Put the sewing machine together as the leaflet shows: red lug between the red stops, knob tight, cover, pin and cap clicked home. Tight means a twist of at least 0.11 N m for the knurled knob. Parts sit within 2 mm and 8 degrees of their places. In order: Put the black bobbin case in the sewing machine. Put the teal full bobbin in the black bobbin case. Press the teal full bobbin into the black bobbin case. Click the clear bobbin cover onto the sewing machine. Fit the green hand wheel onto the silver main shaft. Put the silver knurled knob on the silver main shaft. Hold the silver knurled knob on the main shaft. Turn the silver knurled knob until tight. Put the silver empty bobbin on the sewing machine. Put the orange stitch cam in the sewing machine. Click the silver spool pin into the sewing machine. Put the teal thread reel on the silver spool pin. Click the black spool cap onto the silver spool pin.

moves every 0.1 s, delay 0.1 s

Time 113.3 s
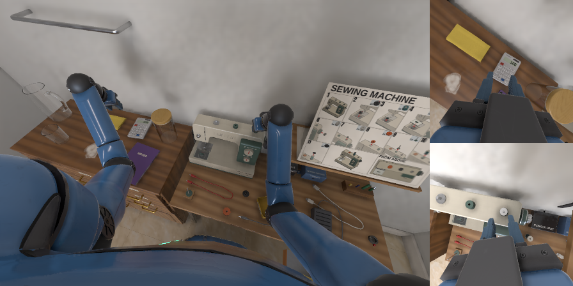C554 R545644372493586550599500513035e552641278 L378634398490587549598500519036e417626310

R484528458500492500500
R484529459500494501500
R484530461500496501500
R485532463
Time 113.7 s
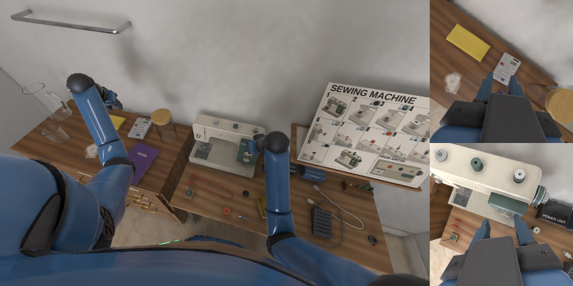C554 R538656353487586550597500524054e552650258 L378634398490587549598500519036e417626311

R485533464
R485533464500501500500
R484534465500500500500
R484535465500496500500
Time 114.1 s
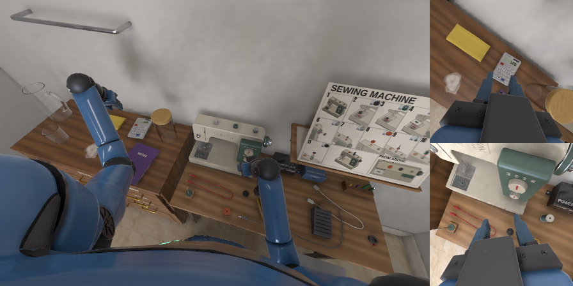C554 R531670337487586550597500525054e553653237 L378634398490587549598500519036e417626310

R484535465500491500500
R483535465500486500500
R482534465500481500500
R481535464500476500500
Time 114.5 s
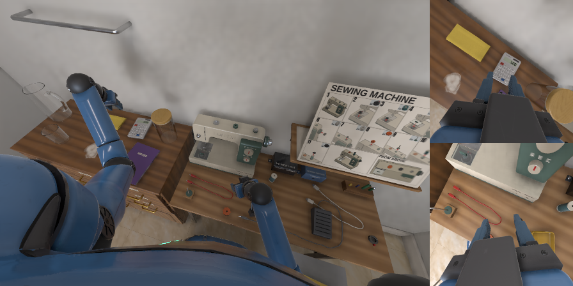C554 R525684324483586548594500534054e559652219 L378634398490587549598500519036e417626310

R482533465500474501500
R483530467500474501500
R486525473500478500500
R490518480500485500500
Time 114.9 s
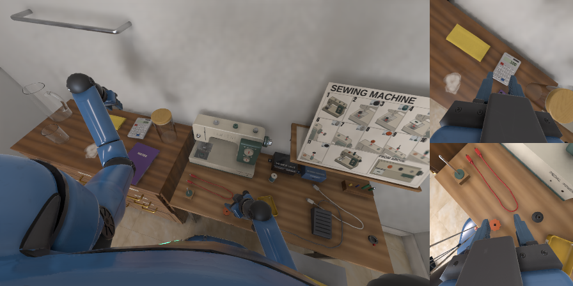C554 R517699308467586539576500565054e562649209 L378634398490587549598500519036e417626311

R495510488500491500500
R498504495
hold
hold
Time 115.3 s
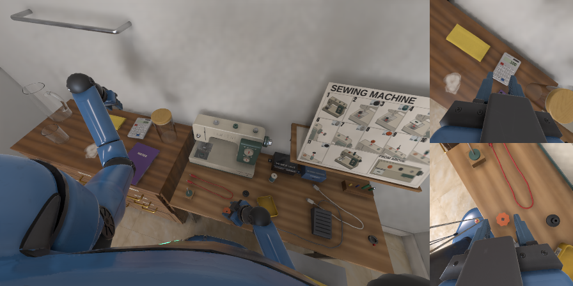C554 R514706301460586532561499579054e563649206 L378634398490587549598500519036e417626310

R499507502
R497515503499500500500
R495521503
R495523503
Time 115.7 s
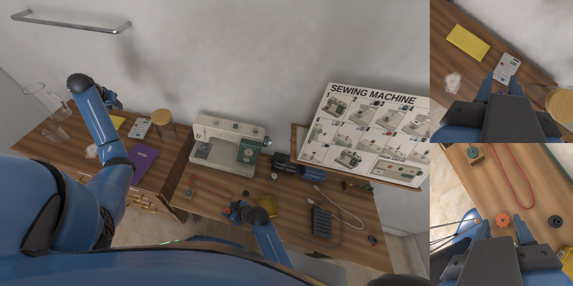C554 R513709301460586531561500579054e563649208 L378634398490587549598500519036e417626311

R496520503
R498514502
R499507501
hold
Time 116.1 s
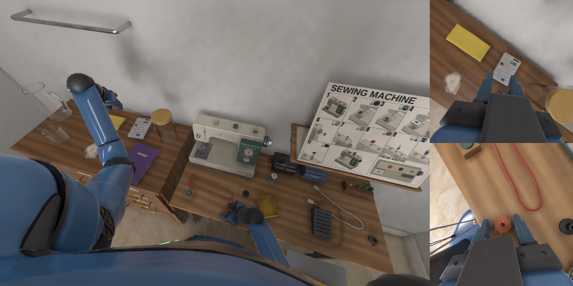C554 R511718302459586531561500579054e562650211 L378634398490587549598500519036e417626310

hold
R500499500500500500497
hold
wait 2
R500500500500500500497
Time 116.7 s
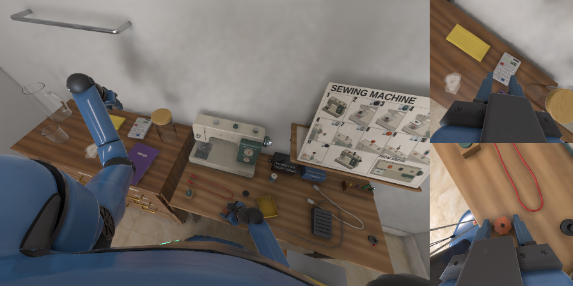C554 R511718303459586531561500579051e562650211 L378634398490587549598500519036e417626310

hold
R500500500500500500497
hold
R500500500500500500497
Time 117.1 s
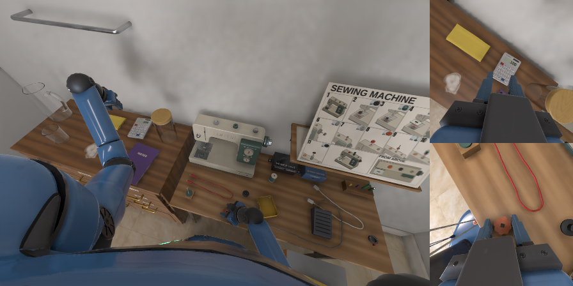C554 R511718303460586531561500579045e562650211 L378634398490587549598500519036e417626310

hold
R500499500500500500497
hold
R500500499500500500497
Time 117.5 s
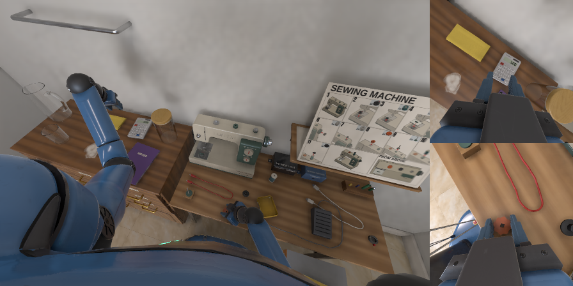C554 R511718303460586531561500579039e562650211 L378634398490587549598500519036e417626310

hold
R500500500500500500497
hold
R500499500500500500497
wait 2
R500490501
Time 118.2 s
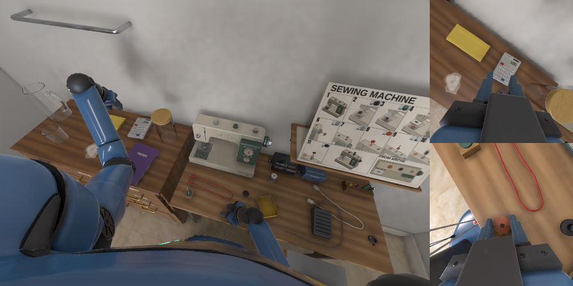C554 R511718303460586531561500579039e562650211 L378634398490587549598500519036e417626310

R499478504500501500500
R497469515500504500500
R495464527500507500500
R493461535500508500500
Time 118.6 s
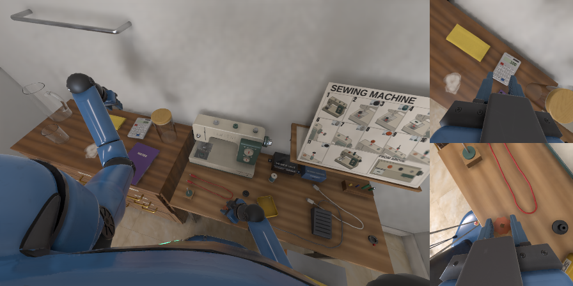C554 R510710306460586532563500577039e562650213 L378633398490586549598500519036e417626311

R492462538500509500500
R492462539500509500500
R493462538500509500500
R493461538500509500500
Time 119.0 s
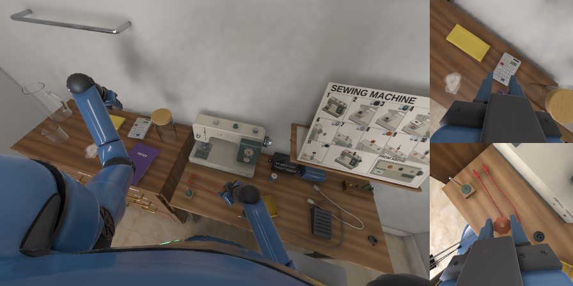C554 R507693321465586537573500568039e557653226 L378634398490587549598500519036e417626310

R492461538500509500500
R492461538500509500500
R493462538500508500500
R493462538500508500500
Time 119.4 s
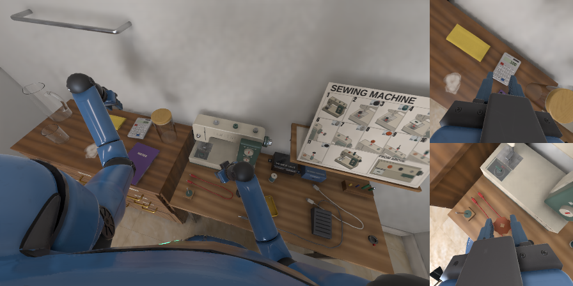C554 R504678336470586541581501559039e550652244 L378633398490586549598500519036e417626311

R493462538500508500500
R492462539500508500500
R493463540500509500500
R494467542500510500500
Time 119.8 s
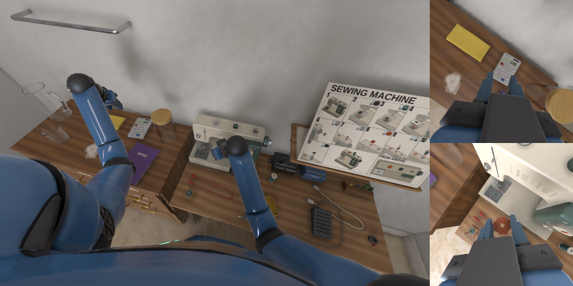C554 R500659355475586545588501547039e541647264 L378634398490587549598500519036e417626310

R496470545501511500500
R498475548501513500500
R500479549500515500500
R501484548500515500500
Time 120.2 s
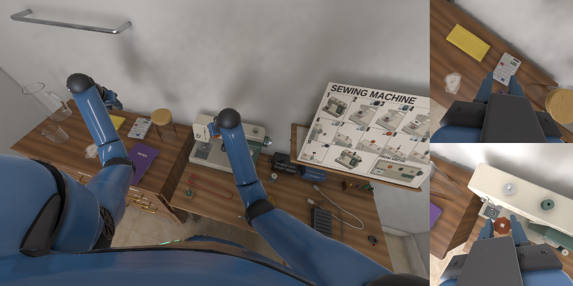C554 R498646375484586548595501531039e534636283 L378634398490587549598500519036e417626310

R502489544501513500500
R503498532501509500500
R503506519
R502507508501501500500
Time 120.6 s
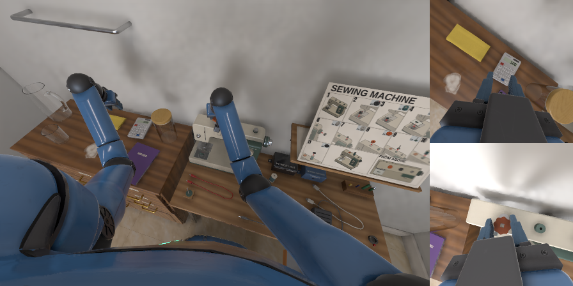C554 R498642393493586550599501513039e529623296 L378634398490587549598500519036e417626310

hold
hold
hold
R499504500
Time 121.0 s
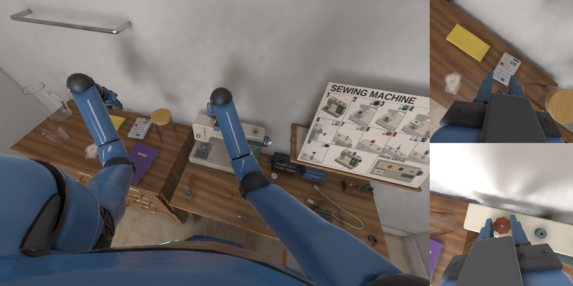C554 R499644396494586551599501512039e529622297 L378634398490587549598500519036e417626310

R499508499
R499509499
R499508499
hold
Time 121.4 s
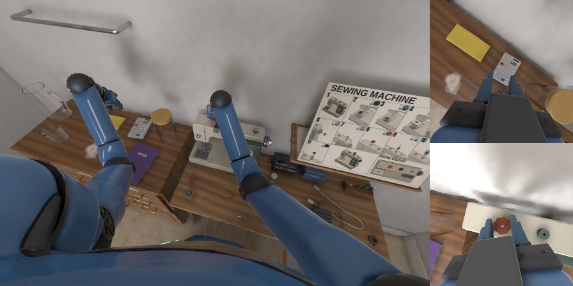C554 R498646396493586551599501512039e530623296 L378634398490587549598500519036e417626310

hold
hold
R501501500
R501503500
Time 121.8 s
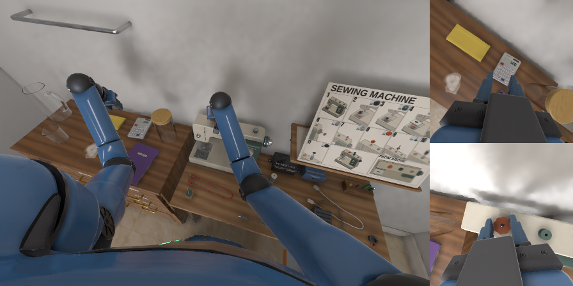C554 R498648396493586551599501512039e530624296 L378634398490587549598500519036e417626310

R501505500
R500505500
R500505500
R500505499
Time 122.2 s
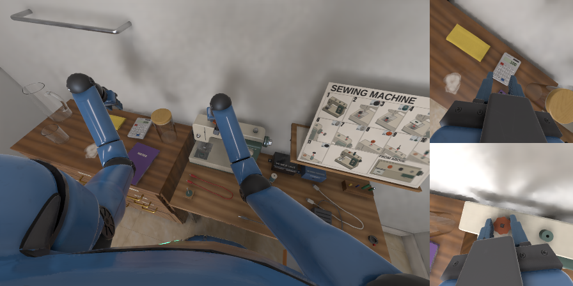C554 R498650396493586551599501512039e530624295 L378634398490587549598500519036e417626310

R500504499
hold
hold
R500500500500500500509
hold
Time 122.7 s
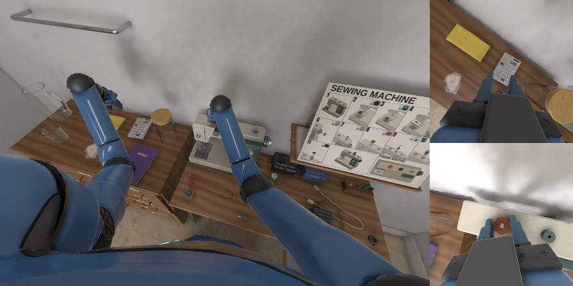C554 R498651396493586551599501512039e530625295 L378634398490587549598500519036e417626310

hold
hold
R500498499
R501491496
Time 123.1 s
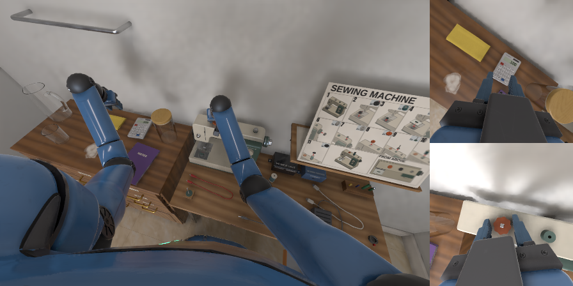C554 R498651396493586551599500512048e530625295 L378634398490587549598500519036e417626310

R501482493
R499476488500498500500
R497477481500496500497
R490496472500490500500
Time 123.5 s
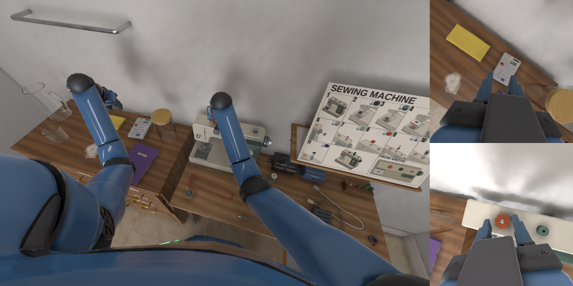C554 R498645393493586551599501513048e530625294 L378634398490587549598500519036e417626310

R482517464500484500500
R478528459501481501500
R478530458501481501497
R479529459501481500497
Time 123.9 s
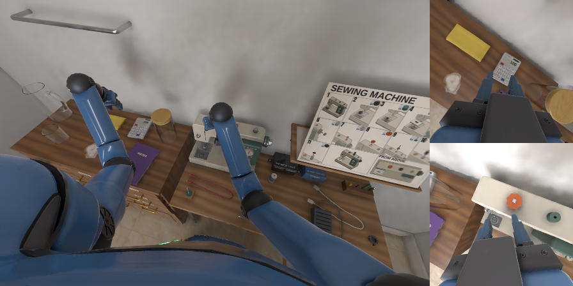C554 R492649378482585549594501534045e532634284 L378634398490587549598500519036e417626310

R478529460501480500500
R478529460500480501497
R478529459500481501500
R478529458501481501497
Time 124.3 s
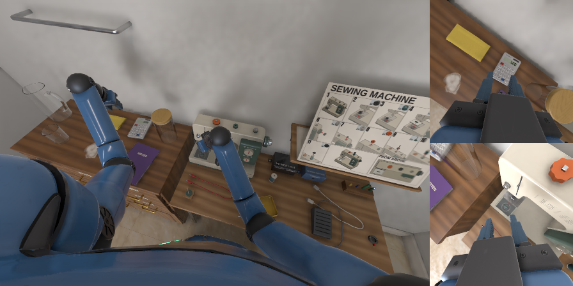C554 R482662360468585543580501560039e535643270 L378634398490587549598500519036e417626311

R478529458501481501500
R480531459501482501497
R481532461500483501500
R482536464500485500497
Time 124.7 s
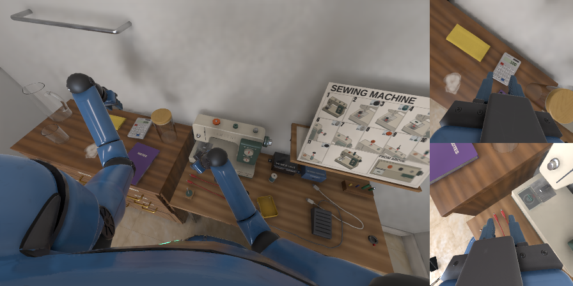C554 R473675342456583533560500580033e539649257 L378634398490587549598500519036e417626311

R484539468500488500500
R487540473500492501497
R490537478500496501500
R494529485500498500497
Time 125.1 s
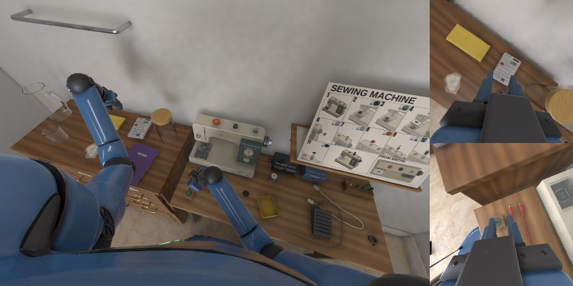C554 R467689329451583525546500589026e543651249 L378634398490587549598500519036e417626310

R496519491
R499510496
R500503499
hold
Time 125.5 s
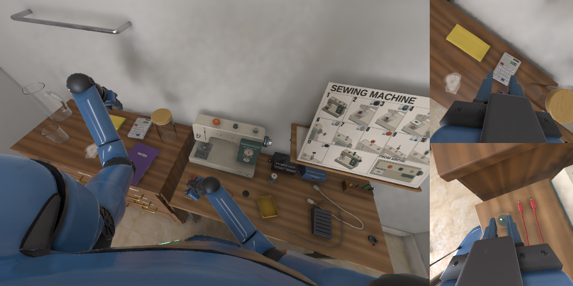C554 R464701323450583524543500590024e544652246 L378634398490587549598500519036e417626310

hold
R498510501
R495520502
R494522502
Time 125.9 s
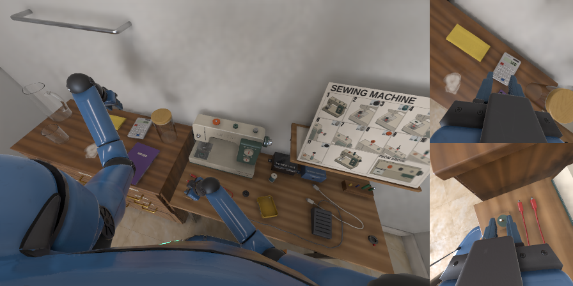C554 R464704323450583524543500590024e543652247 L378633398490587549598500519036e417626311

R495520502
R496517502
R497513502
R498507501
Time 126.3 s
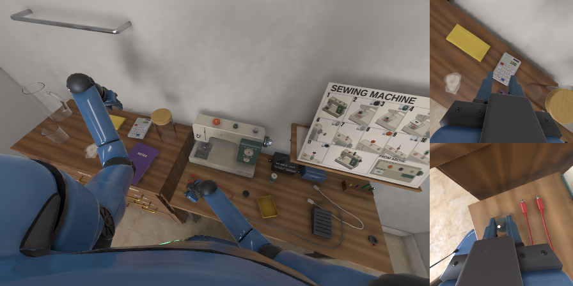C554 R462712324450583524543500590024e541651249 L378634398490587549598500519036e417626310

hold
hold
hold
R501499499500500500476
hold
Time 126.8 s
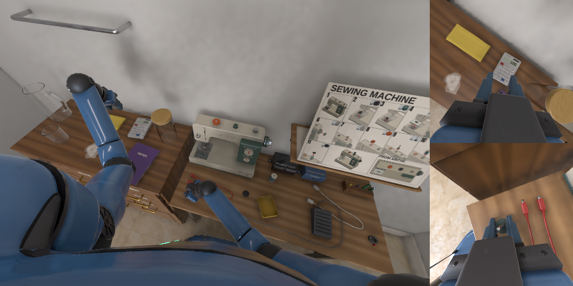C554 R461714324450583524543500590024e541651250 L378634398490587549598500519036e417626310

R500500500
hold
hold
hold
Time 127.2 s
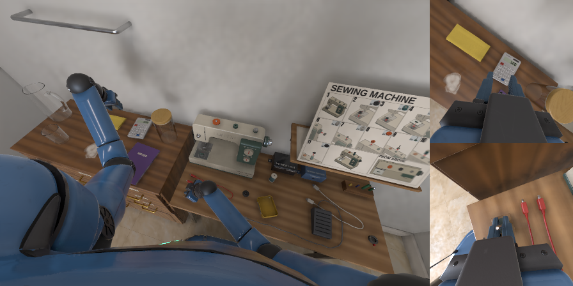C554 R461714324450583524543500590009e541651250 L378634398490587549598500519036e417626310

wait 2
R500490500
R501479501500501500500
R508470507500505500500
R516465515500510500500
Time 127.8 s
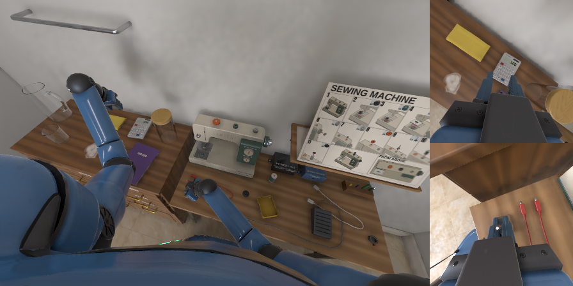C554 R462708325450583524544500590009e541651249 L378634398490587549598500519036e417626310

R523463522500514500500
R527464526500517500500
R528465527500517500500
R529464527500516500500
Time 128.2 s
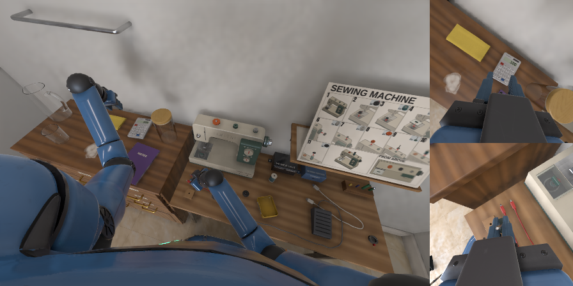C554 R472692334456583535563501578009e543651249 L378634398490587549598500519036e417626310

R529464527500515500500
R529464527500513500500
R528465526500510500500
R528465526500508499500
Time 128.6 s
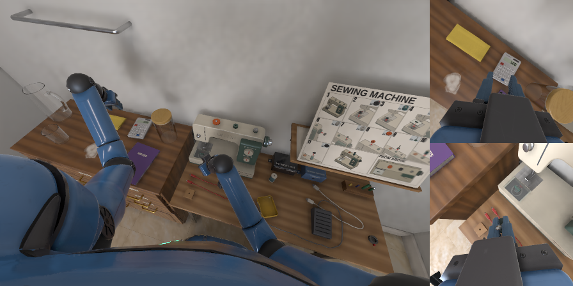C554 R485676346464583543578501563009e543650253 L378634398490587549598500519036e417626310

R528465526500506499500
R528465526500504500500
R529467527500504500500
R529468529500504500500
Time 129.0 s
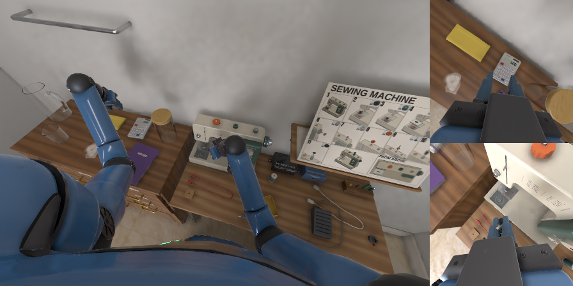C554 R497661358468583546583501556009e542647263 L378634398490587549598500519036e417626310

R529470531500505500500
R529471533500506500500
R529474534500506500500
R529476534500506499500
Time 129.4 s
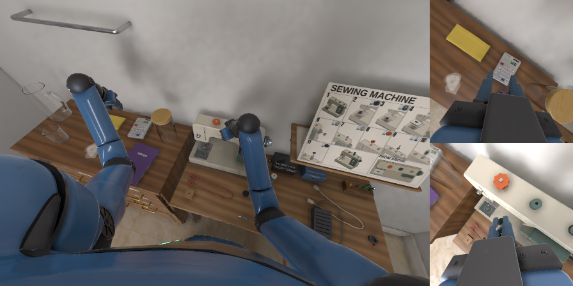C554 R508649370471583547586501551009e543642276 L378634398490587549598500519036e417626310

R528478533501506499500
R524483530501506500500
R517494522
R509504515500502500500
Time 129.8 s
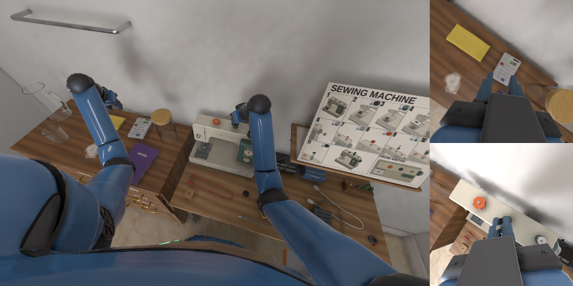C554 R521640386476583550591501542009e545634289 L378634398490587549598500519036e417626310

R503505507
hold
R500500499
hold
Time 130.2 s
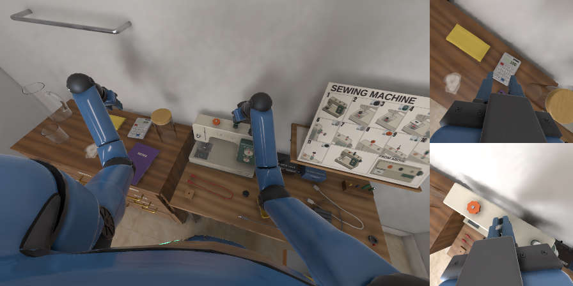C554 R522642389477583550591501541009e546632291 L378634398490587549598500519036e417626310

hold
R500502500
R499503499
R499504499501500501500
R499504499
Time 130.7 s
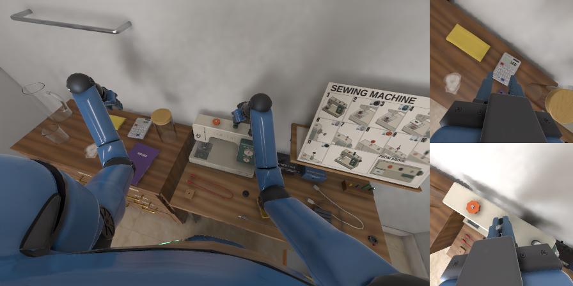C554 R522643389477583550591501541009e546633290 L378634398490587549598500519036e417626310

R499504499
R499504499
R500505499500500501500
R500504500
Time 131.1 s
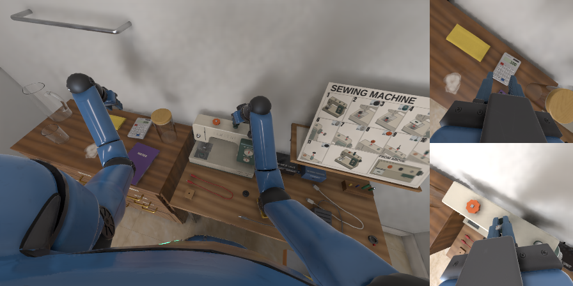C554 R521644389476583551591501541009e546634289 L378634398490587549598500519036e417626310

R500504500
R500504500
hold
hold
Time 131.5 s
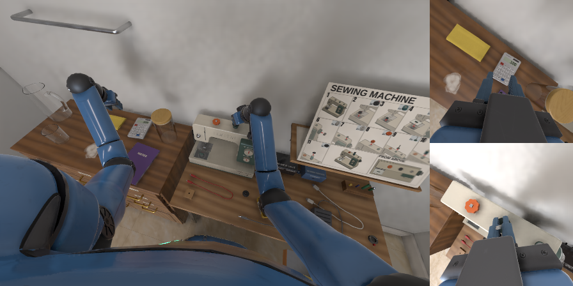C554 R521646389475582551591502541009e546634288 L378633398490586549598500519036e417626311

hold
R500507500
R500511500
R500512500
R500513499
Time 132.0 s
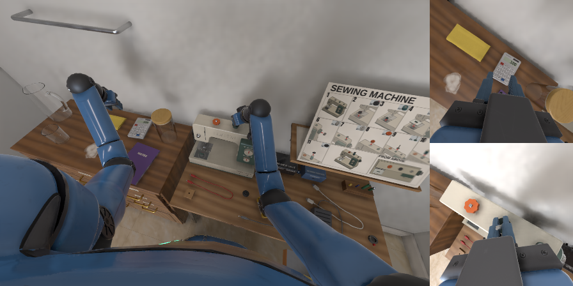C554 R521647389475582552591502541009e546635288 L378633398490586549598500519036e417626311

R501512500
R500508501
R500503500
R500499500
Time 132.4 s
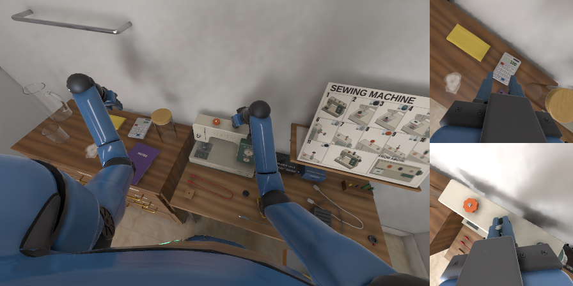C554 R522648389475582552591502541009e547635288 L378633398490586549598500519036e417626311

R500498500
hold
hold
R500498500500500500517
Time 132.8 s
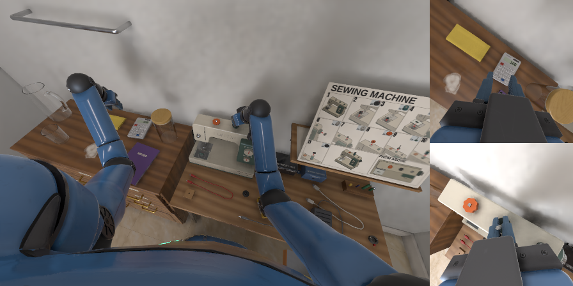C554 R521648388475583551591502541009e546635287 L378634398490587549598500519036e417626310

hold
hold
hold
hold
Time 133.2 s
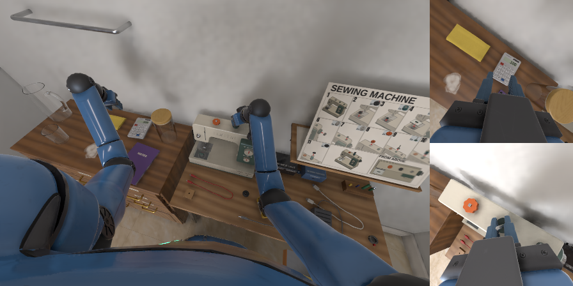C554 R521647389475583551591502541023e546634288 L378633398490587549598500519036e417626310

hold
R501500498
R504497492
R507494485
